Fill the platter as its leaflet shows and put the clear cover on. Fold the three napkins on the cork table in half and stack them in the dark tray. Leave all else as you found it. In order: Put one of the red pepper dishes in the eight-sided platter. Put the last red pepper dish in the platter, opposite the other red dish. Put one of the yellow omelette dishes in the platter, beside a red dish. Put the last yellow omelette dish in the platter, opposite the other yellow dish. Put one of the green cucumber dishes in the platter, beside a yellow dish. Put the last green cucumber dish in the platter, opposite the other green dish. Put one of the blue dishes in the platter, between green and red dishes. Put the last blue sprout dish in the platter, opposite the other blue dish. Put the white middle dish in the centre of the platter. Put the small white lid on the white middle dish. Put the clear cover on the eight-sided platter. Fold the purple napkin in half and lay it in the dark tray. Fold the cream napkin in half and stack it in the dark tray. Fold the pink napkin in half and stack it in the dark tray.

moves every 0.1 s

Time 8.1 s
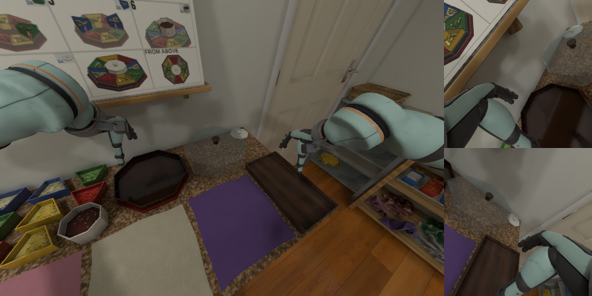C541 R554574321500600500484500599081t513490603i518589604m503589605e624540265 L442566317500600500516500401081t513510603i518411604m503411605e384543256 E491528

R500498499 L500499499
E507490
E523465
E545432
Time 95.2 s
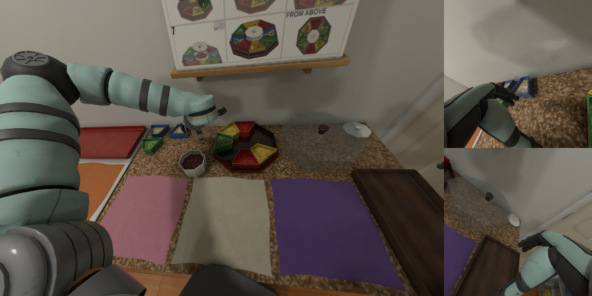C547 R601572277500600500542500591081t513490603i518589604m503589605e628537191 L463594349494600506571509430078t512506604i518415605m503416605e419520311 E526536

L476496498498516502500
L475496499497516503500
L473497500497516503500
L471499500498516503500
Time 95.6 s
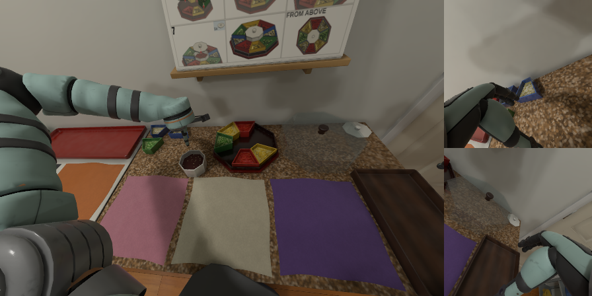C547 R601572277500600500542500591081t513490603i518589604m503589605e628537191 L453593348491600504554509416078t512506604i518415605m503416605e405520303 E526536

L470500502498515504500
L467502503498515505500
L465503504498515505500
L464503505498515506500
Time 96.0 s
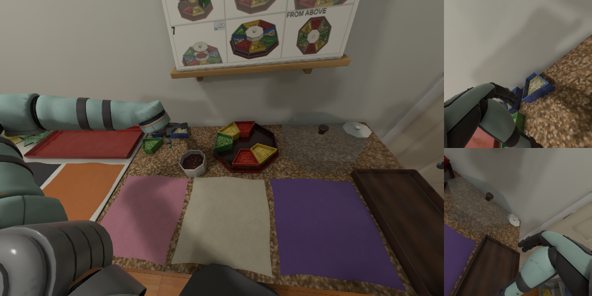C547 R601572277500600500542500591081t513490603i518589604m503589605e628538191 L436594350484599504529508405078t512506604i518415605m503416605e392524291 E526536

L464503506499515506500
L465503505499515506500
L465502505499515506500
L465503505500515505500
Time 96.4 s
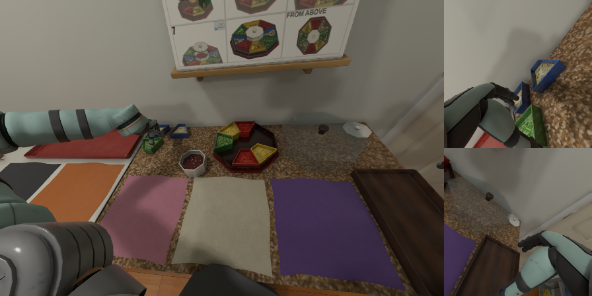C547 R601572277500600500542500591081t513490603i518589604m503589605e628538191 L423596353477597506508508401078t512506604i518415605m503416605e383527280 E526536

L466504504501514505500
L475506503500509504500
L486508502500504502500
L493508502
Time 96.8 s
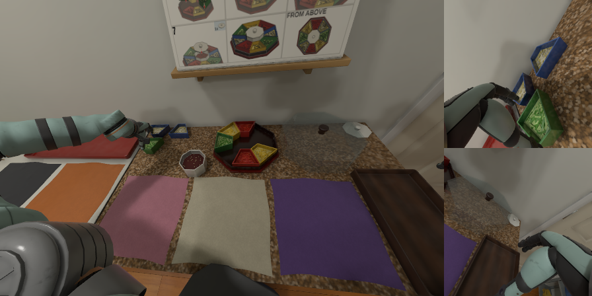C547 R601572277500600500542500591081t513490603i518589604m503589605e628538191 L411600355473596510492508401078t512506604i518415605m503416605e380528273 E526536

L497505501
L498503500
L499501499
hold
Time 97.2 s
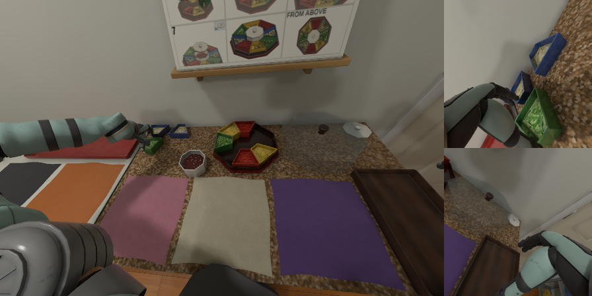C547 R601572277500600500542500591081t513490603i518589604m503589605e628538191 L410602356473596510493508401078t512506604i518415605m503416605e380528274 E526536

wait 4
L501498499
hold
hold
hold
L500499499
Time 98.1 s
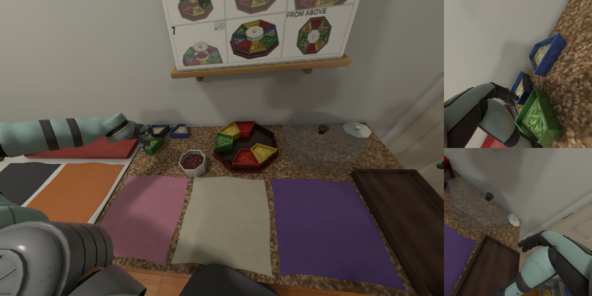C547 R601572277500600500542500591081t513490603i518589604m503589605e628538191 L411602356473596510493508401078t512506604i518415605m503416605e380528274 E526536

L500500499
L500502499
L500503499
L500504499
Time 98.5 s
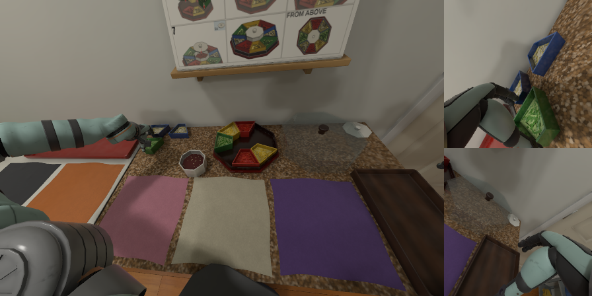C547 R601572277500600500542500591081t513490603i518589604m503589605e628538191 L411603356473596510493508401078t512506604i518415605m503416605e380528275 E526536

L501505499
L501506499
L500506498
L500504498
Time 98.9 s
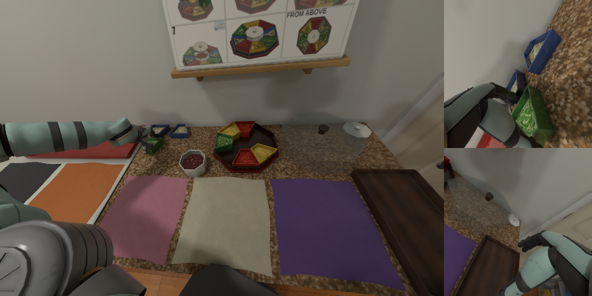C547 R601572277500600500542500591081t513490603i518589604m503589605e628538191 L411606355473596510493508401078t512506604i518415605m503416605e381528277 E526536

L501503499
hold
L500500499
hold
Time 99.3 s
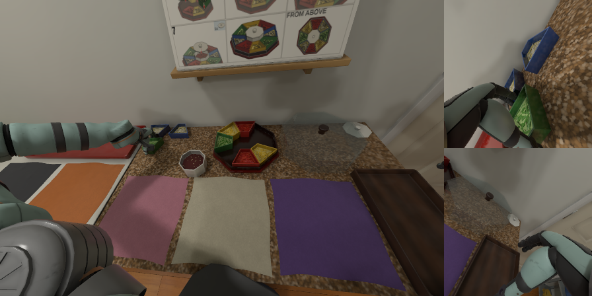C547 R601572277500600500542500591081t513490603i518589604m503589605e628538191 L411608355473596510493508401078t512506604i518415605m503416605e382528278 E526536

hold
hold
Lt500494500i500505500m500506500
hold
Lt500494500i500505500m500506500
